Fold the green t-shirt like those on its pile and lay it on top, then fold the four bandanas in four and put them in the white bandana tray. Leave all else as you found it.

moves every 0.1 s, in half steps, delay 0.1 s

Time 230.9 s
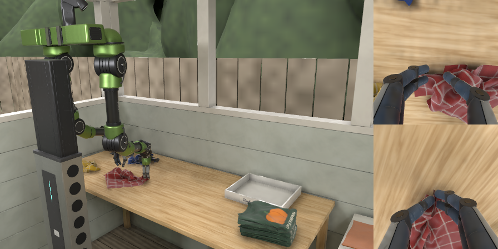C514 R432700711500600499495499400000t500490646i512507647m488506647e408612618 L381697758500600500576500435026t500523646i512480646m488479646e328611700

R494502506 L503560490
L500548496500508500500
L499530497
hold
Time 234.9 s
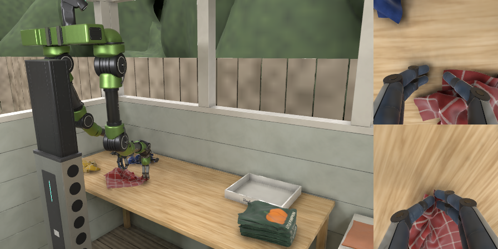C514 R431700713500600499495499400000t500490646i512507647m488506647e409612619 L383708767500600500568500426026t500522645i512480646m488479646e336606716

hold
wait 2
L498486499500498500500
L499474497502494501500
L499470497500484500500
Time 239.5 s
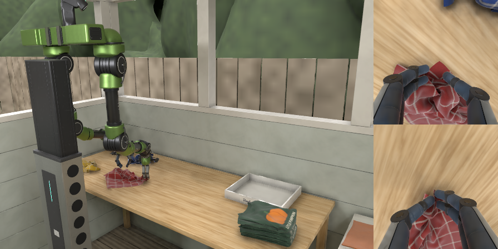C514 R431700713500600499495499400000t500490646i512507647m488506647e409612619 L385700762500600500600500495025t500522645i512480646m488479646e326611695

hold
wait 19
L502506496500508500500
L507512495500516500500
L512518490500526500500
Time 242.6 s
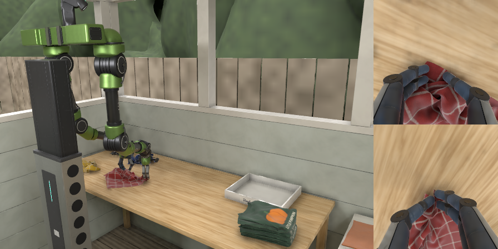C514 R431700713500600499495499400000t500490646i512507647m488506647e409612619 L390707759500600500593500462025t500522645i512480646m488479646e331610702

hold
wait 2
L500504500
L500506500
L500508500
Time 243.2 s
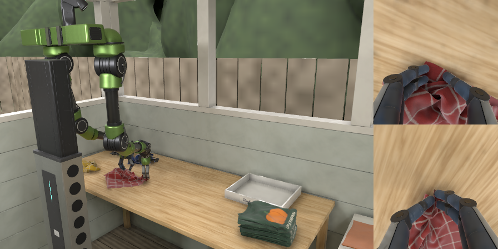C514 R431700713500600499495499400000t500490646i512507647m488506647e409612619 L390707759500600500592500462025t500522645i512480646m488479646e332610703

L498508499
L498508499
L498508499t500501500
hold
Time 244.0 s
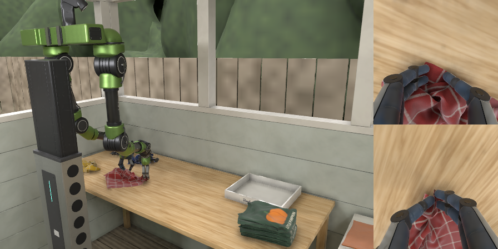C514 R431700713500600499495499400000t500490646i512507647m488506647e409612619 L390708759500600500592500462026t500522645i512480646m488479646e332610703

hold
Lm500499501
hold
Li500499501
L498506499t500496500i500504500m500504500
Li500505500
Lt500495500m500505500
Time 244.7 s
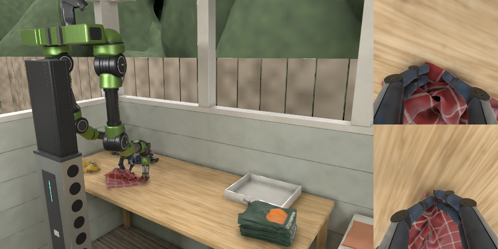C514 R431700713500600499495499400000t500490646i512507647m488506647e409612619 L390708759500600501592501462021t500520645i512482646m488481646e332610703

Lt500496500i500505500m500504500
Lt500495500i500504500m500504500
Li500504500m500504500
Lt500495500i500504500m500504500
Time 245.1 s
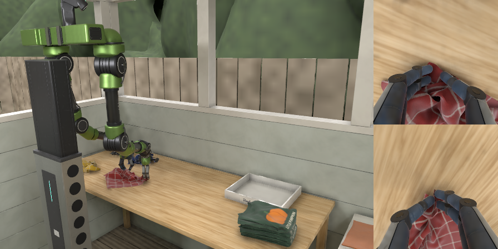C514 R431700713500600499495499400000t500490646i512507647m488506647e409612619 L390708759500600500592500462013t500516645i512486646m488485646e332610703

Lt500495500i500504500m500504500
Lt500495500i500504500m500504500
Lt500495500i500504500m500504500
Lt500495500i500504500m500504500
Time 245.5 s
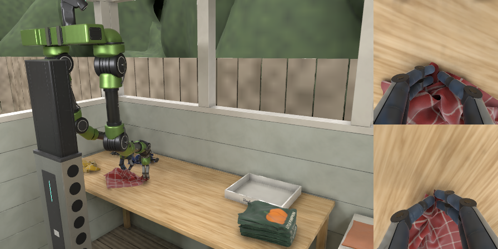C514 R431700713500600499495499400000t500490646i512507647m488506647e409612619 L390708759500600500592500462005t500511645i512490646m488489646e332610703

Lt500495500i500504500m500504500
Lt500495500i500505500m500504500
Lt500495500i500505500m500505500
Lt500494500i500505500m500505500
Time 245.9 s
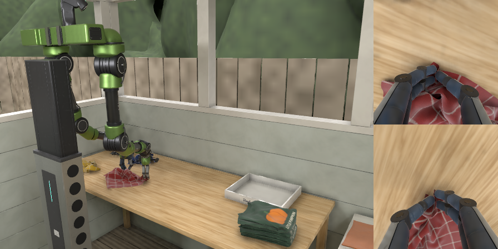C514 R431700713500600499495499400000t500490646i512507647m488506647e409612619 L390708759500600501592500462000t500507646i512493647m488493647e332610703

Lt500496500i500506500m500505500
Lt500499499i500502499m500506499
L496506498t500494497i500505498m500504498
Lt500490496i500508497m500507497
Lt500486494i500510496m500508496
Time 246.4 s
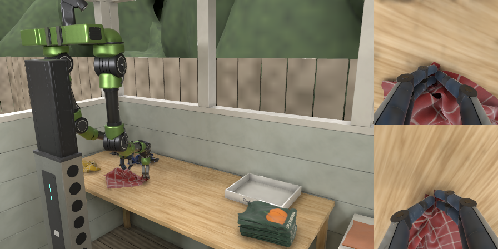C514 R431700713500600499495499400000t500490646i512507647m488506647e409612619 L390707760500600501592500462000t500507647i512494647m488495647e332610703

L497506496
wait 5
L497508496
hold
L497506496
hold
hold
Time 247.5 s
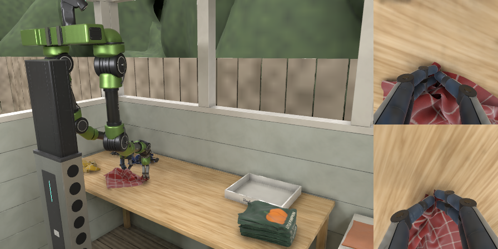C514 R431700713500600499495499400000t500490646i512507647m488506647e409612619 L390707759500600501592500462000t500506646i512495647m488495647e332610703

hold
L497508496
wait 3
R504486505500494500500 L493492492
R508472511500490500500 L490476485499498502500
R510458515500484500500 L488460480499496502500
R512454515500482500500 L488448480500494500500
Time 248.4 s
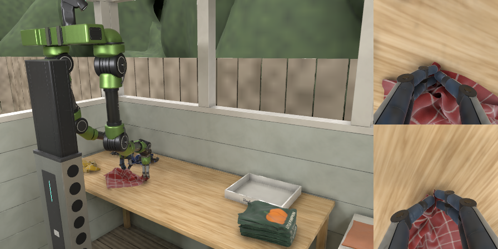C514 R432698714500600499498499400000t500490646i512507647m488506647e409612619 L389706758500600500593500462000t500506646i512495647m488495647e330611700

R510448515500480500500 L489444478500494500500
R511446513500480500500 L491442479500492500500
R507442508501482498500 L493438478498492499500
R504440505503486499500 L493436478498492499500
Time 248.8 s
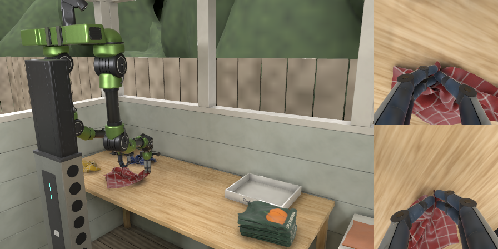C514 R434691716500600499507499400000t500490646i512507647m488506647e409612620 L388698756500600500594500465000t500506646i512495647m488495647e326611695

R504436497504488497500 L497430480500492500500
R505432491505492496500 L499428481501494498500
R507428486505492496500 L501422480504494497500
R512424481506492494500 L506418480505494496500
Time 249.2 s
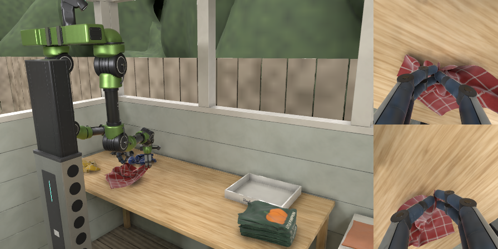C514 R435680716501600502515501401000t500490646i512506647m488506647e408612617 L387686752500600500595500469000t500506646i512495647m488495647e322612688

R516420479507492495500 L508414477505494496500
R519418474507492495500 L511410479507494495500
R522416471507492495500 L515408476507494495500
R524416467506492494500 L518406475508494493500
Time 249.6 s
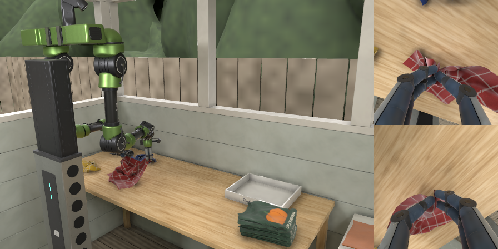C514 R437669713504600505518504402000t500490646i512506647m488506647e406611613 L388674750502600503596498472000t500506646i512495647m488495647e319612684

R527416467506492494500 L520406475506494492500
R529418468506492494500 L522406475506494492500
R529420470506492494500 L523410474507494495500
R530422473506492494500 L526412473507494495500
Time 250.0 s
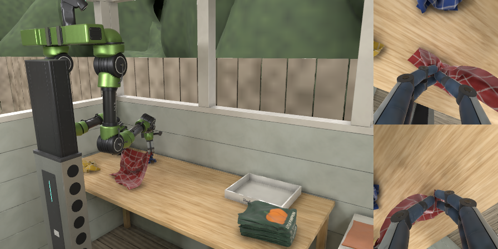C514 R441656709507599509523507403000t500490646i512506647m488506647e404611609 L392660746506600507597496475000t500506646i512495647m488495647e316611681

R531426471506492494500 L527416474507494495500
R531430471506494494500 L530420473506494492500
R532434469506494494500 L530426473506496492500
R533436472504494493500 L533430472506496492500
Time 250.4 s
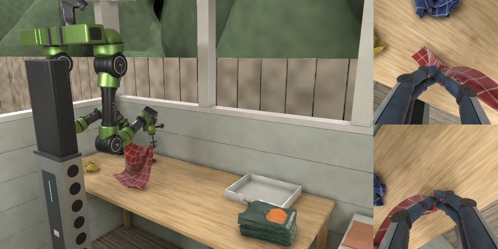C514 R446644704509599513527510404000t500490646i512506647m488506647e402611609 L396646742508599512597494478000t500506646i512495647m488495647e314611680

R533440472504494493500 L533434472506496494500
R533444472504494493500 L533438472506496494500
R533448472505494496500 L532442474505496496500
R532452474505494496500 L532446474505498496500
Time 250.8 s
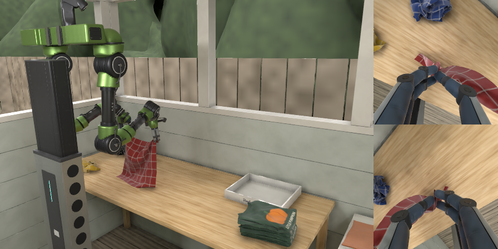C514 R452633700513598516531512406000t500490646i512506647m488506647e401611610 L402634738512598515598491480000t500506646i512495647m488495647e315611682

R529456475505494496500 L530450473505498496500
R529458475503496495500 L530454473505498496500
R528460477503496495500 L529454475505498496500
R528464477502496496500 L528458477503498495500
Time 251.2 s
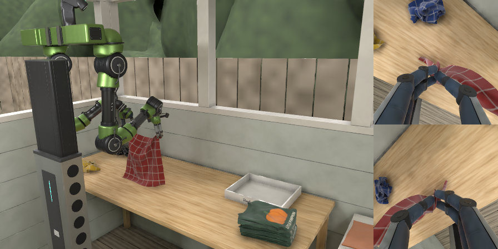C514 R457626696514597519534513407000t500490646i512506647m488506647e402611613 L407626734514597518598490481000t500506646i512495647m488495647e317612685

R520474483 L520470483
R510486490501498498500
hold
hold
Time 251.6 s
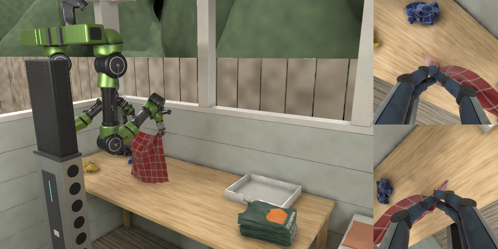C514 R460622694515597520536514408000t500490646i512506647m488506647e403611614 L410622732516597519598488481000t500506646i512495647m488495647e319612686

hold
hold
hold
hold
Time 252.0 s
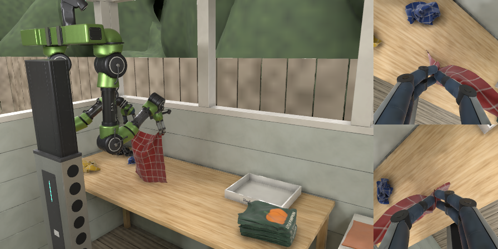C514 R460621694516597520536514408000t500490646i512506647m488506647e402611614 L410621732516597519598488482000t500506646i512495647m488495647e319612686

hold
L499502497502500501500
hold
hold
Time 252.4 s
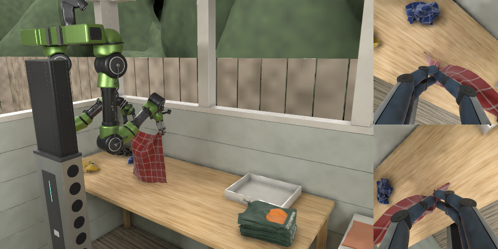C514 R460621694516597520536513408000t500490646i512506647m488506647e402611614 L410621732516597519598488482000t500506646i512495647m488495647e319612686

hold
hold
hold
hold
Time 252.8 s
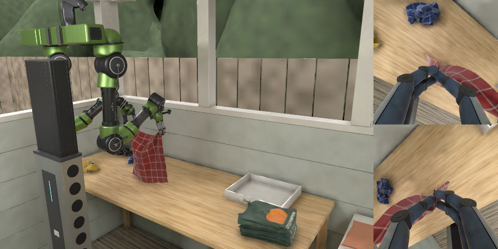C514 R460621694516597520536513408000t500490646i512506647m488506647e402611614 L410622731515597520598488481000t500506646i512495647m488495647e319612686

hold
hold
hold
hold
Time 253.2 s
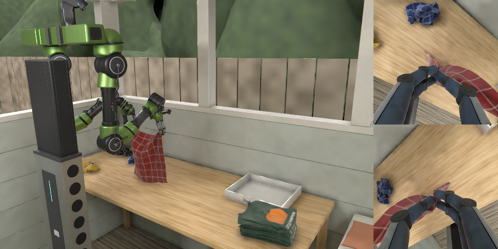C514 R460621694516597520536513408000t500490646i512506647m488506647e402611614 L410622731515597520598488481000t500506646i512495647m488495647e319612686

hold
hold
hold
hold
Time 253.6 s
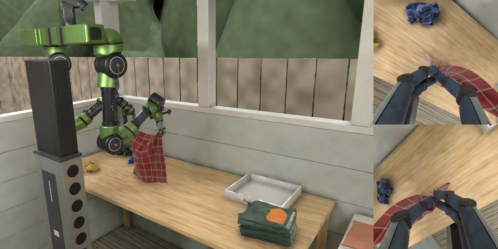C514 R460621694516597520536513408000t500490646i512506647m488506647e402611614 L410622731515597520598488481000t500506646i512495647m488495647e319612686

hold
hold
hold
hold
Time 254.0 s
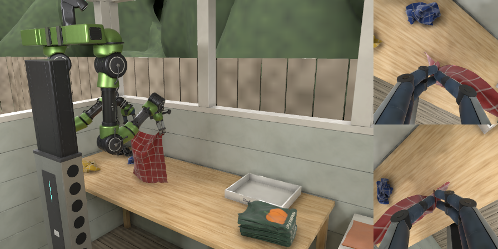C514 R460621694516597520536513408000t500490646i512506647m488506647e402611614 L410622731515597520598488481000t500506646i512495647m488495647e319612686

hold
hold
hold
hold
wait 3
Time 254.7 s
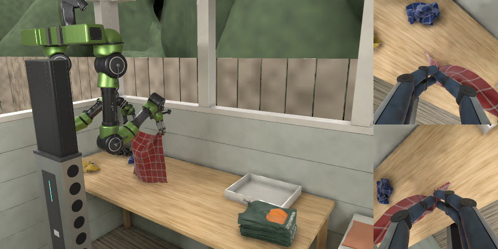C514 R460621694516597520536513408000t500490646i512506647m488506647e402611614 L410622731515597520598488481000t500506646i512495647m488495647e319612686

hold
hold
hold
hold
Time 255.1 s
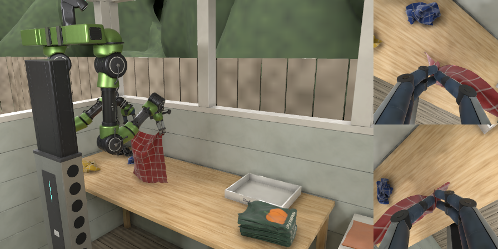C514 R460621694516597520536513408000t500490646i512506647m488506647e402611614 L410622731515597520598488481000t500506646i512495647m488495647e319612686

hold
hold
hold
hold
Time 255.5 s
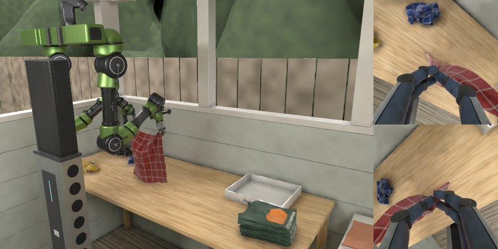C514 R460621694516597520536513408000t500490646i512506647m488506647e402611614 L410622731515597520598488481000t500506646i512495647m488495647e319612686

hold
hold
hold
hold
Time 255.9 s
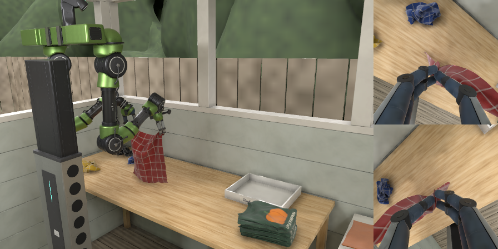C514 R460621694516597520536513408000t500490646i512506647m488506647e402611614 L410622731515597520598488481000t500506646i512495647m488495647e319612686

R508500493 L501500498
R515500488 L504500497
R525500479 L505500496501498498500
R529502475 L507502495
R529502475 L506502494503498499500
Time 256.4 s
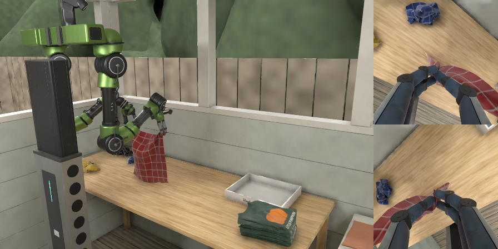C514 R462621692516597520536514408000t500490646i512506647m488506647e403611615 L411621731516597520598488482000t500506646i512495647m488495647e319612686

R526502477 L505502496
R517502484
hold
hold
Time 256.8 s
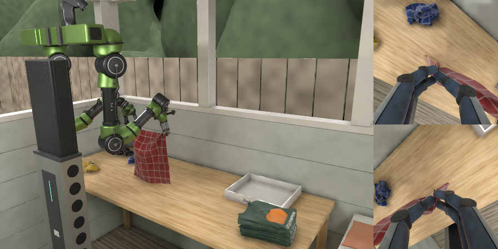C514 R466621689515597520536514408000t500490646i512506647m488506647e403612616 L412622731516596521598488482000t500506646i512495647m488495647e319612686

R501500498
hold
hold
hold
hold
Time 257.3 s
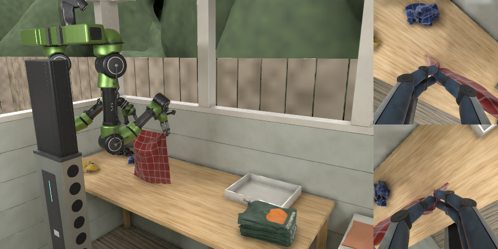C514 R466621689516597520536514408000t500490646i512506647m488506647e403612616 L412622731516596521598488482000t500506646i512495647m488495647e319612686

hold
hold
hold
R514502512 L514500512
R529502527 L530500525
